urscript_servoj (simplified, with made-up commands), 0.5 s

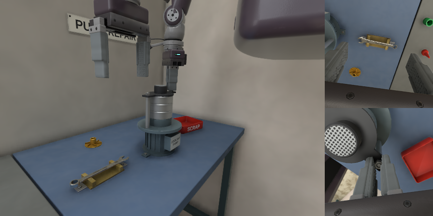R joints -23 28 34 100 0 18 151, 385 -51 215, 1 0 -100, 80 -61 1, 12. L joints 6 19 20 130 0 11 -6, 323 215 269, -1 0 -100, 0 100 0, 94. Torso joints 858. Base. Camera 56 447 276, 58 -79 -23, -80 -60 3
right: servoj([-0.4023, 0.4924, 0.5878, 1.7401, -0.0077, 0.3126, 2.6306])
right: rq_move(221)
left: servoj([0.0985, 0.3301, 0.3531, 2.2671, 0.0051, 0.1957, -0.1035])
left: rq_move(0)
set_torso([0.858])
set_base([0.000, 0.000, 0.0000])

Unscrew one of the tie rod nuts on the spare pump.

right: servoj([-0.3995, 0.4876, 0.5911, 1.7436, 0.0054, 0.3111, 1.9106])
right: rq_move(232)
left: servoj([0.0983, 0.3293, 0.3534, 2.2682, 0.0049, 0.1949, -0.1030])
set_base([0.000, 0.000, 0.0001])
